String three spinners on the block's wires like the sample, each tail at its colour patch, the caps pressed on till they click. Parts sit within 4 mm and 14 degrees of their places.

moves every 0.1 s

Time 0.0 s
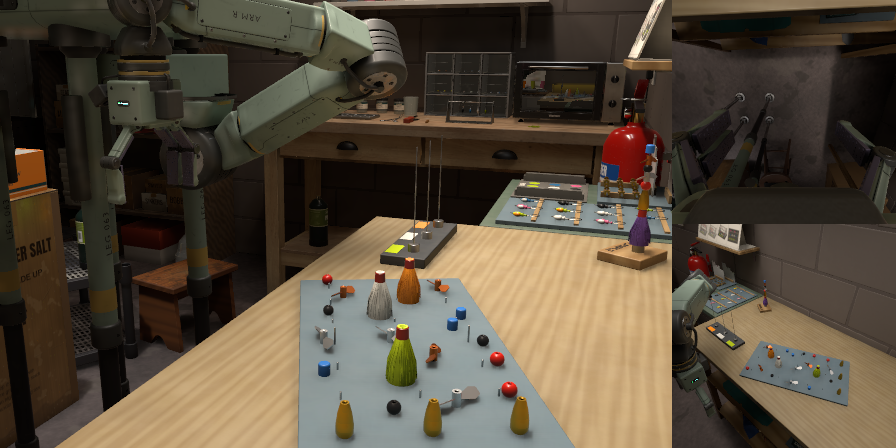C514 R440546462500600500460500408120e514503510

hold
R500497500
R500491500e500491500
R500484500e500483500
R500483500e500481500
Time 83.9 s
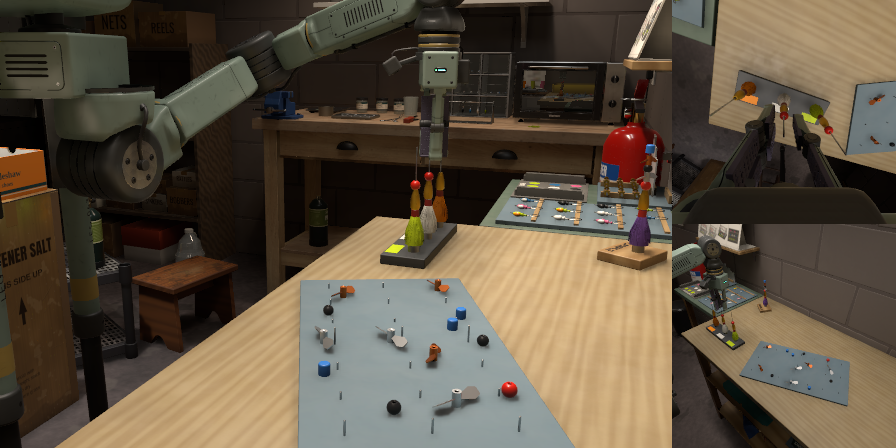C514 R540535511500600500495500400023e466506553

R500466492
R500477481
R500490465
R501498451
R501503443
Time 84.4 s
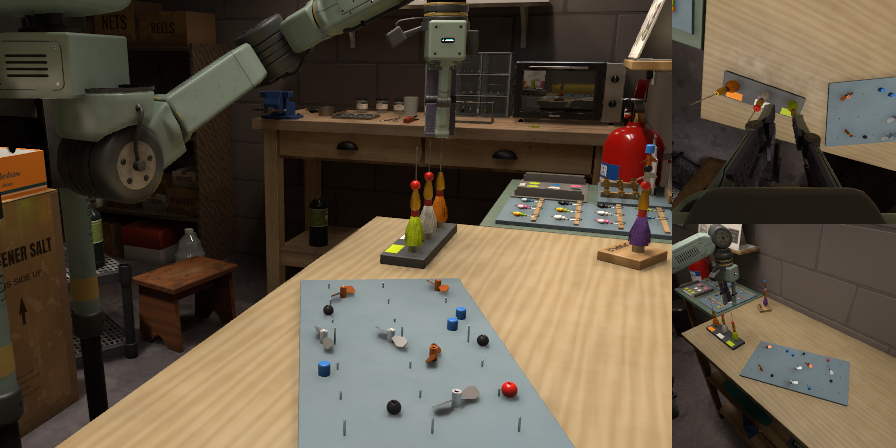C514 R540526494500600500495500400023e471499546

R501505441e522491475
R501507443
R501508441
R502510442
R501510443
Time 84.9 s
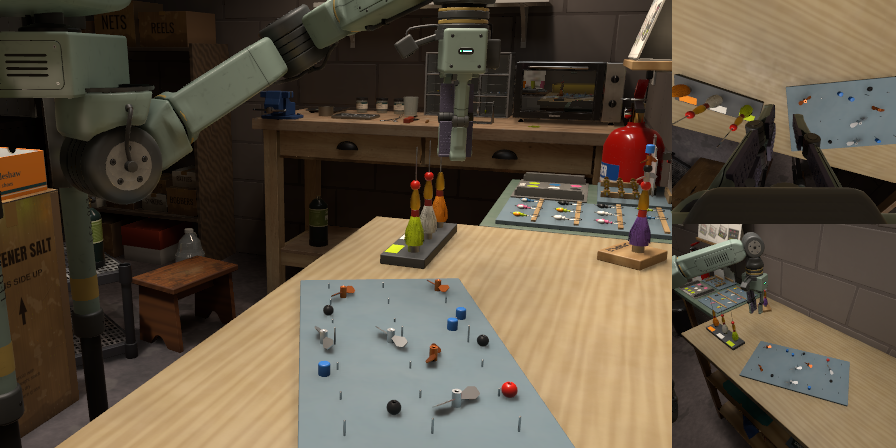C514 R541531464500600500495500400023e483496531

R501511443
R501511444
R501512444
R501514443e518500460
R501515443
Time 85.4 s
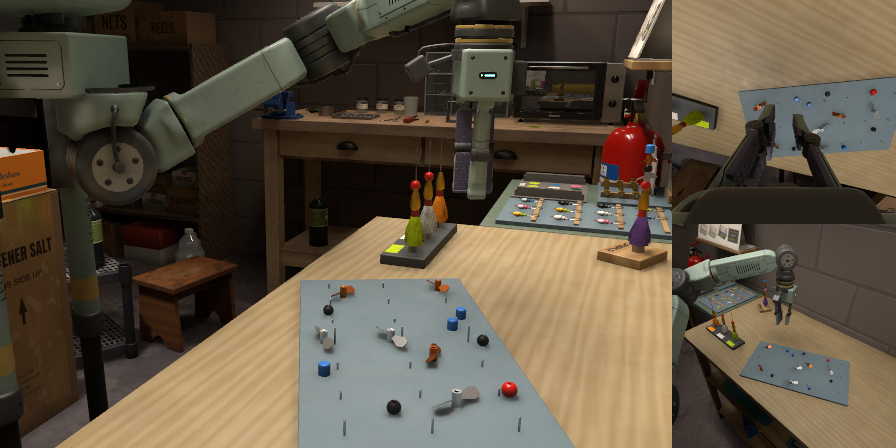C514 R541537435500600500495500400023e495497512

R501515444
R501516445
R501518445
R501520446
R501521447
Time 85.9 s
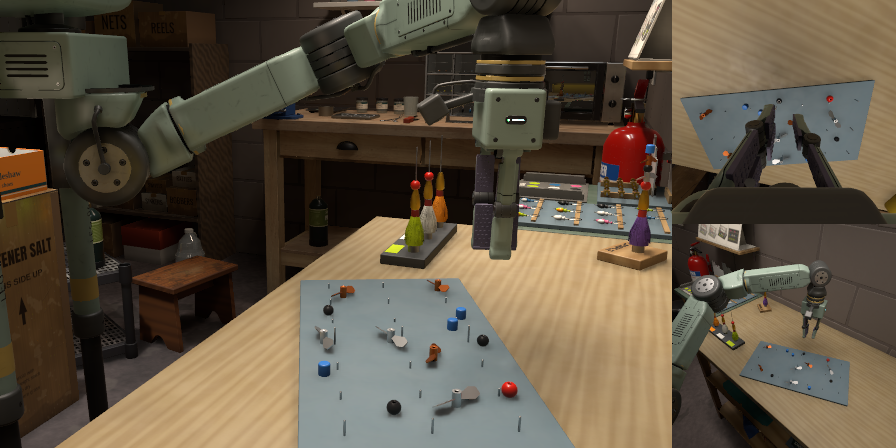C514 R542546406499600500495500400023e502501488

R502524449
R502527451
R501531458
R501530470
R501524484
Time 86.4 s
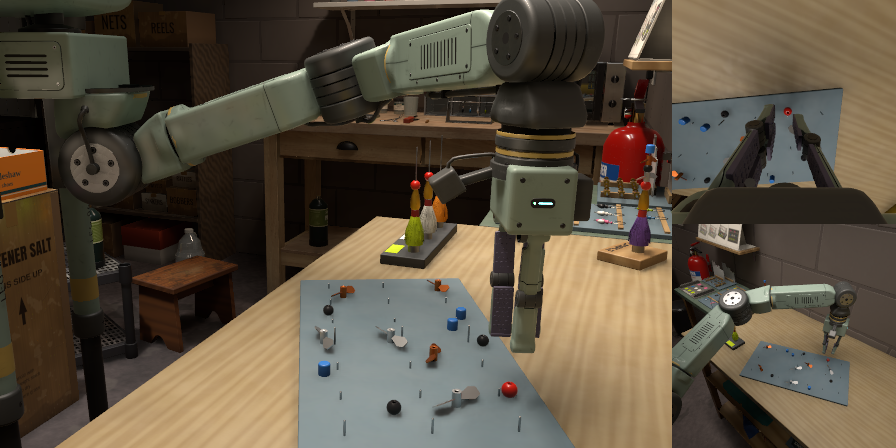C514 R542560385500600500495500400023e504509467

R501517494
R501509499
hold
hold
R500500500
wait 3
R500509500
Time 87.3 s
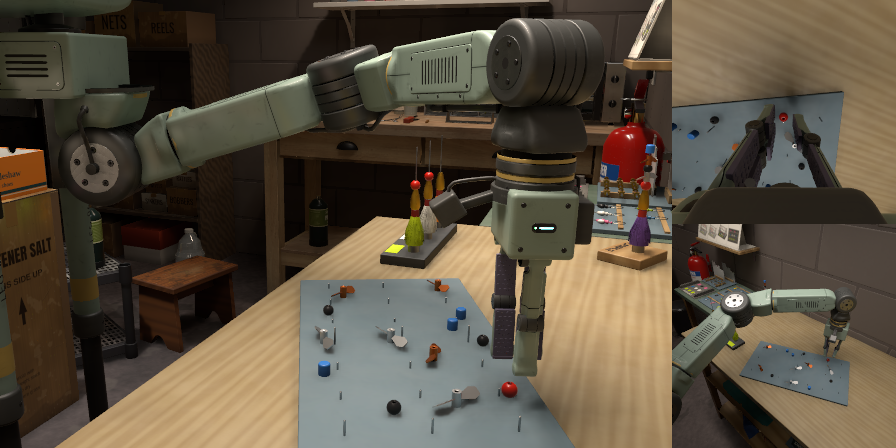C514 R542564384500600500495500400023e505512466

R499517501
R500519501
R500513500500500500478
R500507499
R499504500
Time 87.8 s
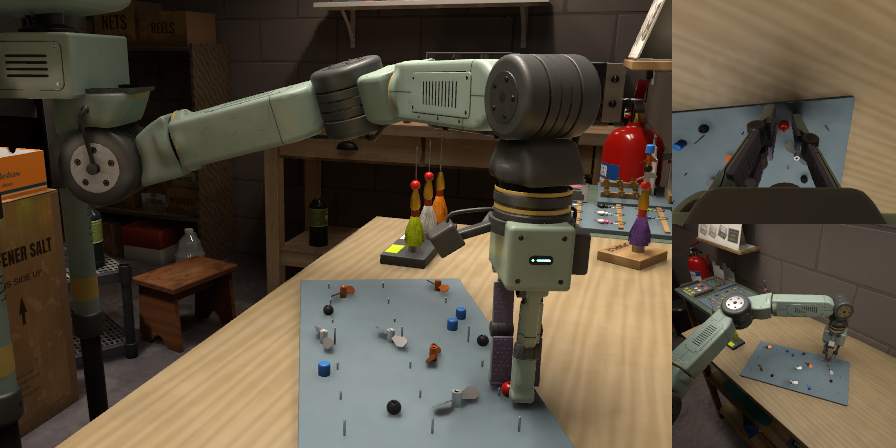C514 R542571384500600500495500400017e506515467

hold
hold
hold
hold
hold
